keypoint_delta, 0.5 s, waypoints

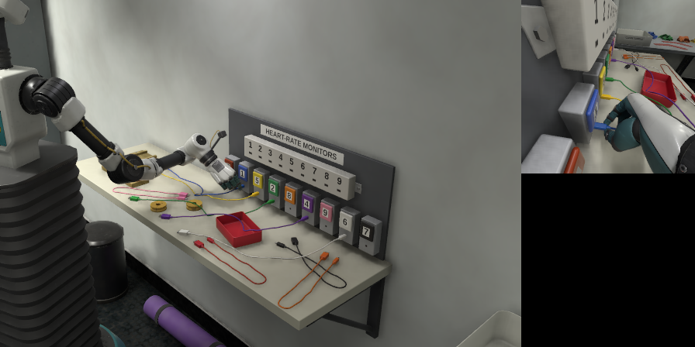R -79 916 1937, 44 85 28, 53 0 -85, 0, tips 8 41 121, 16 58 125, 7 45 63, -10 43 56, -22 42 51. Base. Camera 1829, 0 41 91, 100 -1 0

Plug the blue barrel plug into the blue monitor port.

R499501487487499517496499513t510525488i506469484m500500501r500500500l501499501 B500500501
